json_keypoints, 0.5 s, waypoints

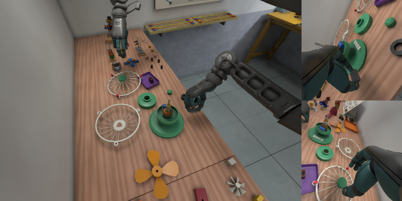R 480 -338 199, 0 0 -100, 43 90 0, 54, tips 15 12 125, 24 82 125, 6 81 125, -10 40 66. L 271 14 65, 10 38 -92, -97 26 0, 15, tips 15 -25 124, 15 -68 125, 7 -43 67, -10 -41 59. Base. Camera 568 296 560, -21 -61 -76, -94 34 -1
{"right": {"points": [480.4, -338.7, 319.1, 464.0, -371.5, 199.0, 496.1, -304.8, 199.2], "thumb": [14.8, 12.4, 124.7], "index": [23.7, 81.5, 125.0], "middle": [5.9, 81.3, 125.3], "ring": [-9.8, 40.5, 66.1]}, "left": {"points": [259.3, -31.6, 175.7, 254.3, 18.2, 65.2, 288.5, 9.0, 65.2], "thumb": [15.3, -25.1, 124.2], "index": [14.7, -67.7, 125.2], "middle": [6.9, -43.4, 67.1], "ring": [-9.9, -40.8, 58.6]}, "base": [0.0, 0.0, 0.000]}

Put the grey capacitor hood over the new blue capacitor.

{"right": {"points": [480.5, -338.7, 319.1, 464.1, -371.6, 199.0, 496.2, -304.9, 199.2], "thumb": [14.5, 12.2, 124.8], "index": [23.7, 81.6, 125.0], "middle": [5.9, 81.2, 125.3], "ring": [-9.8, 39.9, 65.5]}, "left": {"points": [351.3, -72.0, 241.2, 353.5, -24.0, 130.8, 373.2, -29.3, 130.8], "thumb": [16.8, -42.9, 119.5], "index": [17.5, -49.9, 120.3], "middle": [6.9, -43.4, 63.9], "ring": [-9.9, -42.3, 55.9]}, "base": [-0.1, 0.0, 0.000]}
